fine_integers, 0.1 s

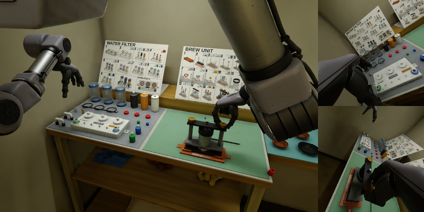R 416 -389 153, 0 0 -100, 49 87 0, 21, tips 15 28 124, 22 64 125, 5 63 125, -11 40 65, -27 38 59. L 436 224 236, 0 0 -100, -100 0 0, 96, tips 15 12 123, 26 -105 124, 5 -106 125, -16 -106 122, -40 -102 103. Base. Camera -264 -261 569, 87 15 -47, 18 -98 1
41650,-38939,15265,-7892,-30387,-7,2056,1514,2795,12376,2197,6398,12515,500,6305,12507,-1135,4038,6528,-2709,3776,5868,43624,22378,23568,-22213,22214,1,9600,1505,1199,12308,2592,-10543,12444,500,-10619,12530,-1612,-10634,12168,-3972,-10202,10319,0,0,0

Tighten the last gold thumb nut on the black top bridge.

41646,-38964,15272,-7893,-30389,-2,433,1783,5390,11397,2099,5227,12041,500,4977,11914,-1134,4036,6274,-2709,3776,5568,43621,22376,23546,-22213,22214,0,9600,1500,1196,12309,2592,-10541,12444,500,-10618,12530,-1612,-10633,12168,-3972,-10202,10319,-8,19,3
